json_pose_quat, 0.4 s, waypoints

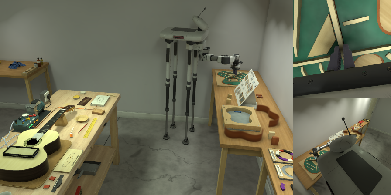R 614 152 59, 6 10 -99, 85 -53 0, 9. Base. Camera 846 -3214 1256, -35 83 -43, 92 38 -1
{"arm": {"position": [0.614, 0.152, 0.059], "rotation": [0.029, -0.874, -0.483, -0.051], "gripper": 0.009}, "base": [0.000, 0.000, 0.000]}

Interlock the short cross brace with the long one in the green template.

{"arm": {"position": [0.614, 0.152, 0.040], "rotation": [0.028, -0.876, -0.479, -0.055], "gripper": 0.000}}
